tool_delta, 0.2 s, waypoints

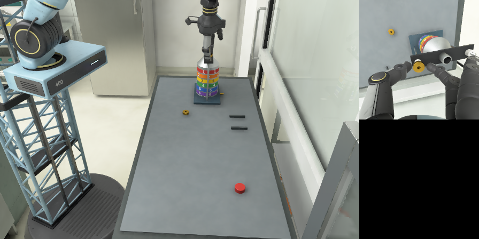R 123 520 1268, 3 99 11, 27 -11 96, 36, tips 0 -30 176, 30 116 165, 0 29 179, -30 125 156. Base. Camera 787, -1 57 82, 100 1 0

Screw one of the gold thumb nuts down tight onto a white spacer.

R499499500500505453501i500506495m500500500r500500500 B500500500
